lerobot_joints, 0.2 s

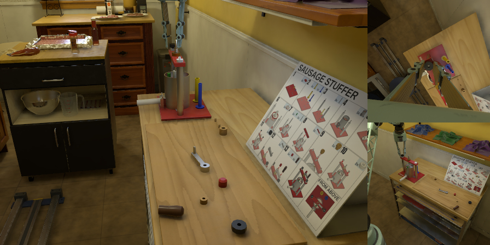R joints -27 42 75 0 64 153, 834 416 1121, 0 -1 -100, 81 -59 0, 30. Torso joints 147. Base. Camera 656 -946 1378, 14 90 -41, 99 -16 -1
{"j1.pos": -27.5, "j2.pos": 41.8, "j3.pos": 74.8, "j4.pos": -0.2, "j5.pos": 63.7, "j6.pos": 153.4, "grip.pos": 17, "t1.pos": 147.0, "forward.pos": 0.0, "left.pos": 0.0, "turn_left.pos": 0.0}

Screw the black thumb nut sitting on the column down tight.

{"j1.pos": -27.5, "j2.pos": 41.8, "j3.pos": 74.8, "j4.pos": -0.2, "j5.pos": 63.8, "j6.pos": 153.9, "grip.pos": 26, "t1.pos": 147.1, "forward.pos": 0.0, "left.pos": 0.0, "turn_left.pos": 0.0}
